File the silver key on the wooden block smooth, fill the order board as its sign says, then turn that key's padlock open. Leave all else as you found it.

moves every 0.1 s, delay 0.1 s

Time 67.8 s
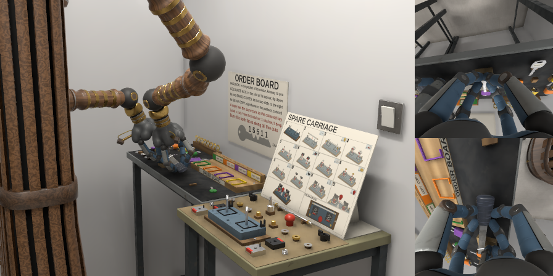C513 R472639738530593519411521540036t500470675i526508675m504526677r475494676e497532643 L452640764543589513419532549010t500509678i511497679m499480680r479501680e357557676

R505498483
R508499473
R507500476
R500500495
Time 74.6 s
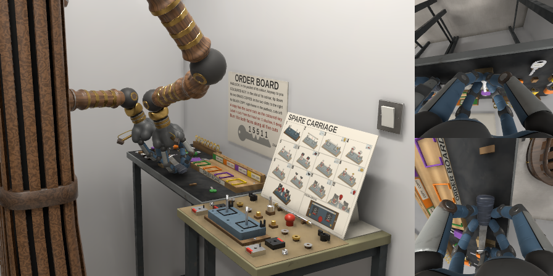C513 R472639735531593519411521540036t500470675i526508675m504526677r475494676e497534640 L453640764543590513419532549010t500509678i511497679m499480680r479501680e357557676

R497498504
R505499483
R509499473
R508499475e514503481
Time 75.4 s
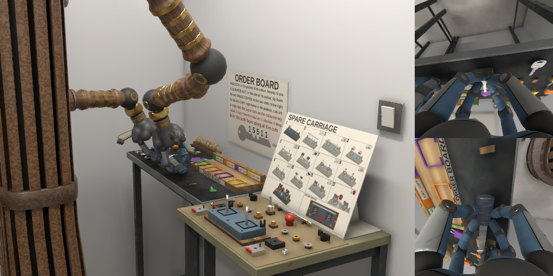C513 R472639735531593519411521540036t500470675i526508675m504526677r475494676e497534640 L453640764543590513419532549010t500509678i511497679m499480680r479501680e357558676

R497498503
R505499483
R509500473
R508500474
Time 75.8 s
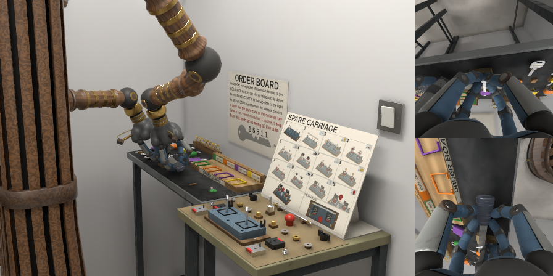C513 R472639735531593519411521540036t500470675i526508675m504526677r475494676e499535636 L452640764543589513419532549010t500509678i511497679m499480680r479501679e357557676

R504499484
hold
hold
hold
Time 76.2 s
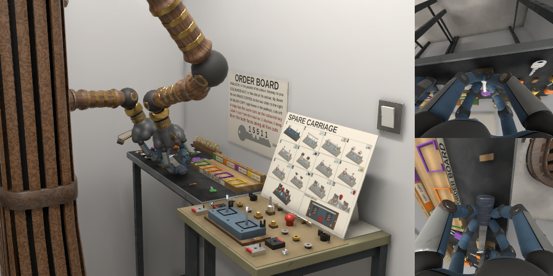C513 R474639730531593519411521540036t500470675i526508675m504526677r475494676e501536632 L453640764543590513419532549010t500509678i511497679m499480680r479501679e357558676

R503504500
R507507500
R512504502
R517498504e507494503
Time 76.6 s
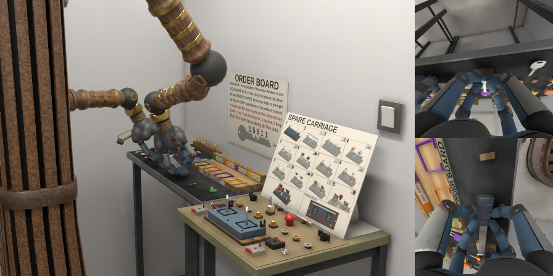C513 R476642730530593519411521540036t500470675i526508675m504526677r476494676e501536632 L452640764543590513419532549010t500509678i511497679m499480680r479501679e357558676

R521493505
R521489505
R510486502500501498500
R497484499500502494500
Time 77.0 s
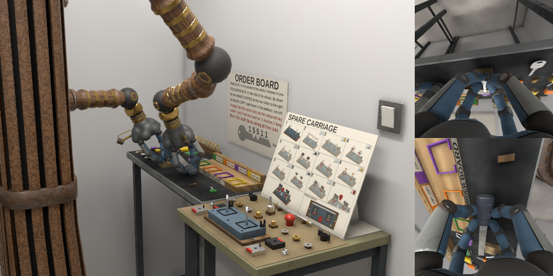C513 R484638733531593520411521540036t500470675i526508675m504526677r475494676e505533633 L452640764542590513419532549010t500509678i511497679m499480680r479501679e357557676

R490483497499502493500
R490484497499501494500 L500502499500500501500
R496491500498501501500 L501501499498500506500
R501499502496500510500 L503501500496500511500
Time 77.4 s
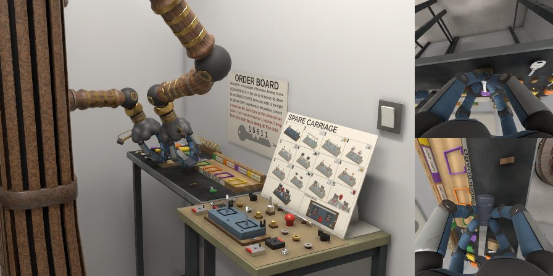C513 R481632732538591517414528541036t500470675i526508675m504526677r476494676e504532635 L452640764541590513418530548010t500509678i511497679m499479680r479500680e358558677

R506503504495500514500 L505501500496500514500
R505504504496500515500 L506500500496500515500
R504504504496500515500 L505500500496500515500
R504503504496500514500 L504501500495500515500
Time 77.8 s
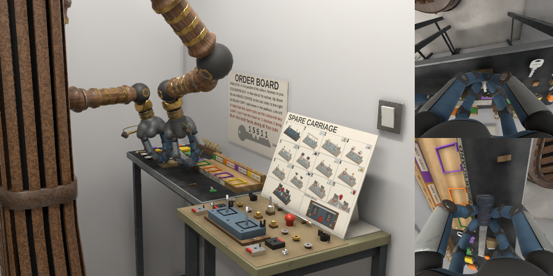C513 R482634734522597511410516540036t500470675i526508675m504526677r476494676e505531635 L453640764525597507414518547010t500509678i511497679m499480680r479501680e365560683

R504503504496500514500 L504501500495500515500
R503503503497500514500 L504500500496500514500
R502501501499500509500 L502500500498500509500
R500499499500500503500
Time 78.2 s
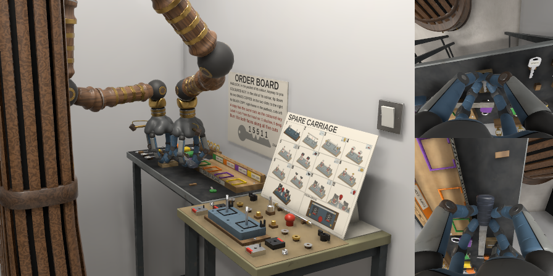C513 R484636736499600505408498540036t500470675i526508675m504526677r475494676e505530637 L455641765502600500411502546010t500509678i511497679m499480680r479501680e378563692

L499500498500500501500
L499500498
L500500499
L501499500
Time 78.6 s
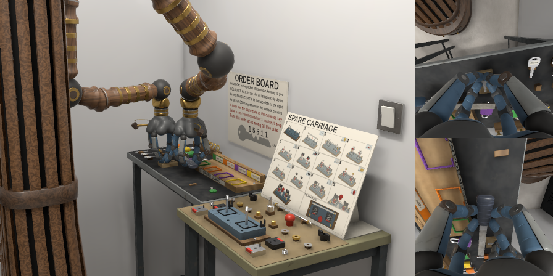C513 R483636736498600505408497540036t500470675i526508675m504526677r475494676e505530637 L455640764501600500411501546010t500509679i511497679m499480680r479501680e378563692

L502498500
L503498500
L503499500
L502499499t500494495i487503491m501516491r515499491
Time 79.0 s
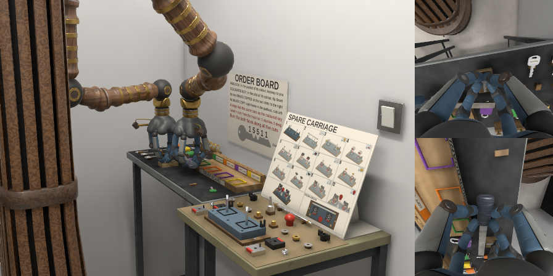C513 R484636736498600505408497540036t500470675i526508675m504526677r475494676e505530637 L456640765501600500411501546010t500509679i511497679m499480680r479501680e380563693

Lt500510501i503503497m501503496r504499496
R499499498500500500500 Lt500514500i514502499m501494499r495499499
Lt500513501i516501500m500492500r493498500
R500499499 Lt500511500i514500501m500490502
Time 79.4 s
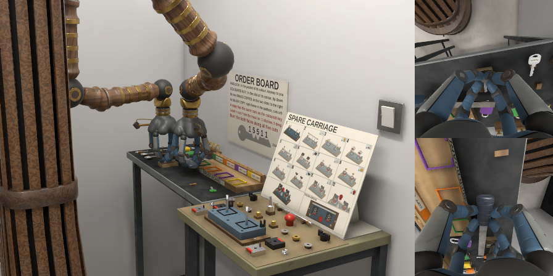C513 R483636736498600504408497540036t500470675i526508675m504526677r475494676e505530637 L456640765501600500411501546020t500520679i518500677m500480677r479500677e380563693

Lt500505500i507500501m500496501r496500501
Li501500501
hold
hold
R502495493e506498497
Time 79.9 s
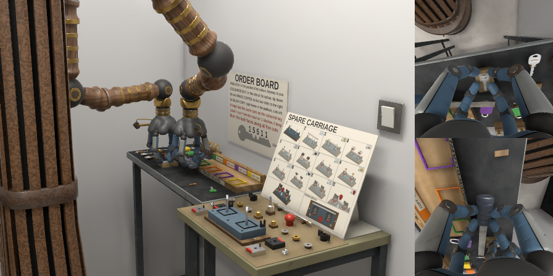C513 R484636736498600504408497540036t500470675i526508675m504526677r475494676e505530637 L456640765501600500411501546034t500527679i527500679m500473679r473500679e380563693

R506492486e511498489
R509488479500502500500e513501479 L500498499
R510486474500504500500e513503474 L500497499
R506488475500508500500e510505475 L499494499
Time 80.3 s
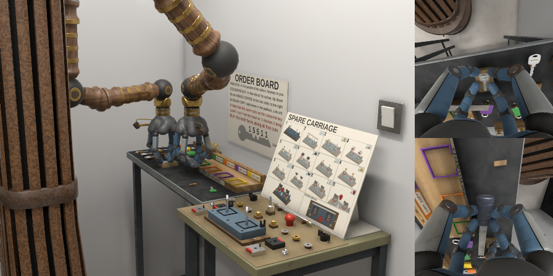C513 R486633731499600504409497541036t500470675i526508675m504526677r475494676e509530631 L456640765501600500411501546034t500527679i527500679m500473679r473500679e380563693

R501491478499512501500 L500490500
R496495483499515501500 L502486505
R494497487499517500500 L505482512500499500500t500503500i503500500m500497500r497500500
R492498488499519500500 L509480522500497500500t500509500i509500500m500492500r492500500
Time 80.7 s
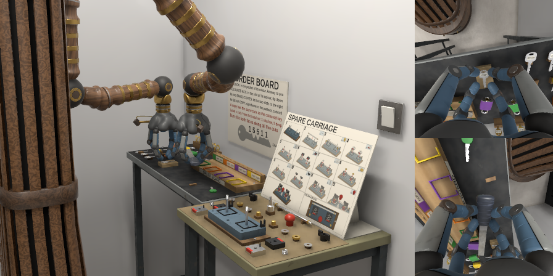C513 R487629721499600504419497559036t500470675i526508675m504526677r475494676e511534619 L457635767501600500411501546034t500527679i527500679m500473679r473500679e382563695

R492498488499519500500 L513479530500497500500t500514500i514500500m500486500r487500500
R492498489499518501500 L517479537500496501500t500515500i516500500m500484500r485500500
R493498488499518500500 L518480540500495501500i511500500
R493498488499519500500 L519480541500496500500
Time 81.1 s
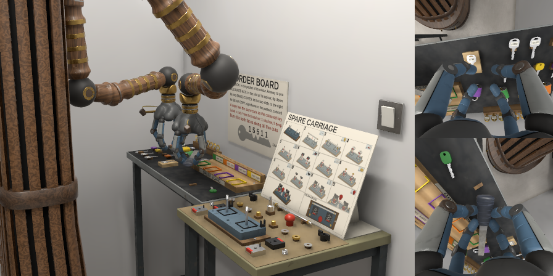C513 R483629716499600503439497579036t500470675i526508675m504526677r475494676e506540614 L463627781500600500409500541063t500542679i541500679m500459679r460500679e396562705

R492498488499519500500e490509491 L518479541501496500500
R492498488499518500500 L517478541501496500500
R491499488499518500500 L518479540501496500500
R493499491499518499500 L516481537501496500500
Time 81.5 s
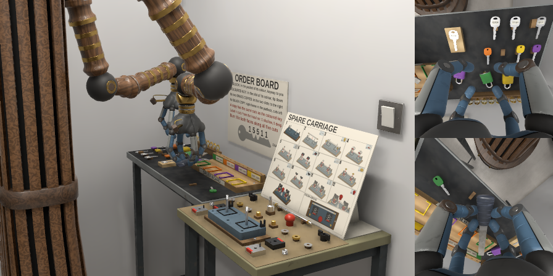C513 R480628712499600501464499593036t500470675i526508675m504526677r475494676e501545609 L471618800501600500406501535070t500545679i544500679m500455679r456500679e411558718

R493499495499518499500 L514483532501496500500
R495500499500518500500 L510488523501497500500
R496501503500518500500 L506492514
R496502505500519499500 L503495505
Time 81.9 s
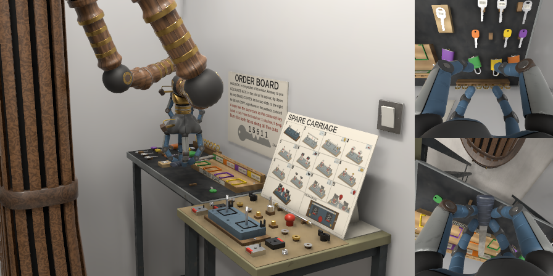C513 R478629711499600500491500600036t500470675i526508675m504526677r475494676e494549608 L477613813500600500405500531070t500545679i544500679m500455679r456500679e419553727

R496501506500519499500e491503510 L501497500
R496501506500518499500
R498501507500518499500
R497502507500518499500
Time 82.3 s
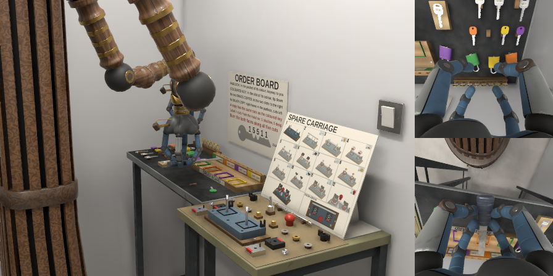C513 R477630714500600499520501598036t500470675i526508675m504526677r475494676e489550612 L477612814500600500405500531070t500545679i544500679m500455679r456500679e419553727

R497502507501518499500
R497502507501518499500
R497501506501519499500
R496501506500519499500
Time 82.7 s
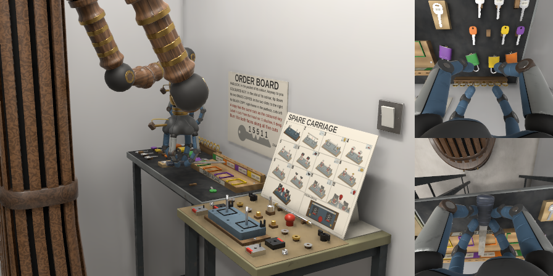C513 R476631718501600499547501588036t500470675i526508675m504526677r475494676e485551615 L478612814500600500405500531070t500545679i544500679m500455679r456500679e419553727

R496501506500518499500
R497501507501518499500e498498510
R497501507501518499500
R497501507501518499500
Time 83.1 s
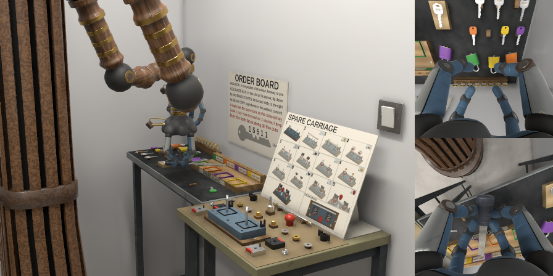C513 R474632721501600498567501574036t500470675i526508675m504526677r475494676e483551618 L477612814500600500405500531070t500545679i544500679m500455679r456500679e419553727

R497502506500518499500
R497501506500519499500
R497501507501519499500
R497501507501518499500
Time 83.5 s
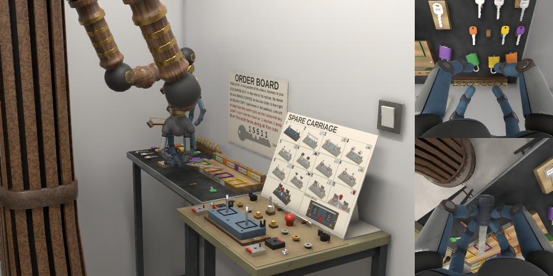C513 R473633725501600497587500548036t500470675i526508675m504526677r475494676e480551623 L478612814500600500405500531070t500545679i544500679m500455679r456500679e419553727

R497501507501518499500
R497501507501518499500
R497501506500518499500
R497501506500518499500
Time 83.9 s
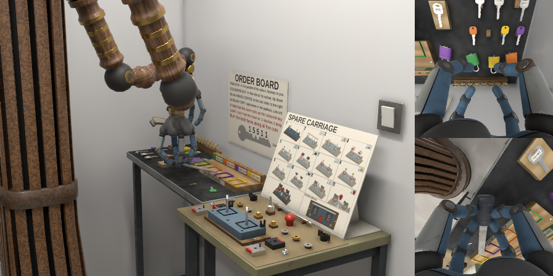C513 R472634728502600497597499522036t500470675i526508675m504526677r475494676e478550627 L478612814500600500405500531070t500545679i544500679m500455679r456500679e419553727

R497501507501518499500e500495512
R497502506501518499500
R497502506500518499500
R496504505500516499500
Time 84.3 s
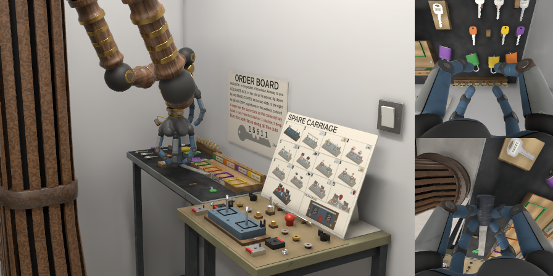C513 R471636732502600497600498494036t500470675i526508675m504526677r475494676e476549631 L478612814500600500405500531070t500545679i544500679m500455679r456500679e419553727

R498506505501513499500
R499511502501508499500
R499514501500504499500
R499514500500502500500
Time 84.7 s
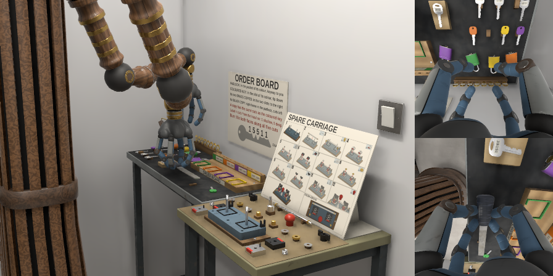C513 R470640734502600496597497477036t500470675i526508675m504526677r475494676e475548635 L477612814500600500405500531070t500545679i544500679m500455679r456500679e419553727

R500511499
R500506498
R499502498
R499501498
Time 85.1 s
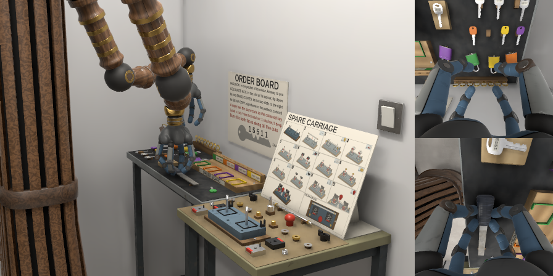C513 R470644734502600496597497476036t500470675i526508675m504526677r475494676e474548635 L478612814500600500405500531070t500545679i544500679m500455679r456500679e419553727

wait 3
Rt500509496i491488496m493486493r511510495
Rt500499500i499500500m500499500r501500500
Ri501500500m500501500r499500500
Rt500499500i501500500m499502500r498501500
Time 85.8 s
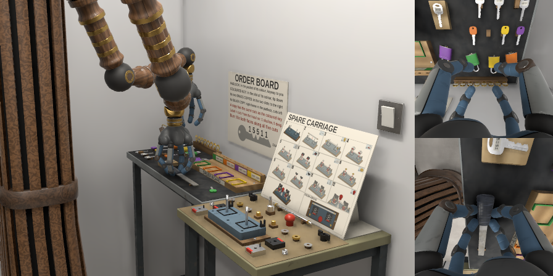C513 R470645734502600497597497476039t500468676i528509676m506527677r475492676e474548635 L478612814500600500405500531070t500545679i544500679m500455679r456500679e419553727

Rt500499500i502499500m498502500r497502500
Rt500498500i502498500m498503500r497502500
Rt500488501i513495501m497515500r484504501
Rt500480502i522495502m496522501r477505502
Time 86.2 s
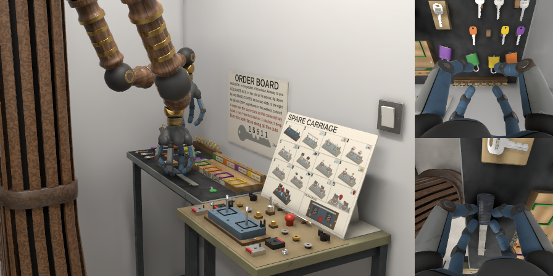C513 R470645734502600496597497476048t500464676i532508676m504532677r470495676e474548635 L477612814500600500405500531070t500545679i544500679m500455679r456500679e419553727

Rt500483502i521492502m497517501r482505502
Rt500493501i511495501m498509501
Rt500498501i502497501
Rt500498501i500499501
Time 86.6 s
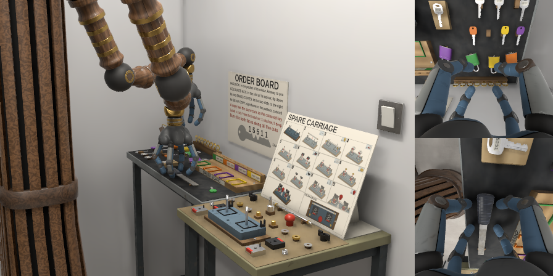C513 R470644734502600497597497476079t500449678i550501679m500548678r452499678e474548635 L477612814500600500405500531070t500545679i544500679m500455679r456500679e419553727

Rt500503500i493499499m500493499r507501499
Rt500509497i486499496m500486496r514501496
Rt500512497i483499495m500483495r516500495
Rt500499501i504500502m500506502r494500502
Ri511500504
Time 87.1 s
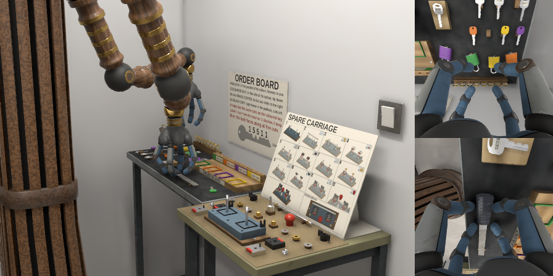C513 R470645734502600496597497476058t500458676i537500675m500535675r464500675e474548635 L477612814500600500405500531070t500545679i544500679m500455679r456500679e419553727

Ri513500504r487500504
Rt500495501
R500498498t500497501i506500501 L497500497t500495500i494500500m500505500r505500500
R500494499 L494504493t500489500i488500500m500511500r511500500
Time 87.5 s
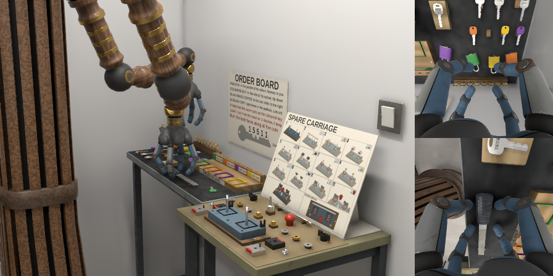C513 R470644734502600497597497476077t500452679i547500679m500548679r452500679e474548635 L477612814500600500405500531070t500545679i544500679m500455679r456500679e419553727

R500486499 L489509487t500488500i487500500m500512500r512500500
R500477498t500501500i499500500 L482514481t500489500i489500500m500512500r512500500
R501474494500498500500 L476518475t500495500m500505500r505500500
R502474489500495500500e507502491 L472522470t500496500m500505500r504500500
